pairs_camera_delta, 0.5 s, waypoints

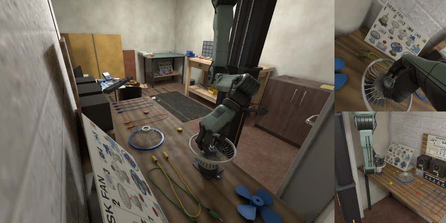R 174 139 591, -2 89 45, -92 16 -36, 35, tips 19 30 148, 31 84 150, 8 83 150, -14 52 67. Camera 1301, 3 -89 -46

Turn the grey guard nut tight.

position x=+0 y=+0 z=-1 rotation rx=+0.4 ry=+2.1 rz=+1.4 grip=+3 thumb thumb_x=+0 thumb_y=-2 thumb_z=+0 index index_x=+0 index_y=+2 index_z=+0 middle middle_x=+0 middle_y=+2 middle_z=+0 ring ring_x=+0 ring_y=+0 ring_z=+0
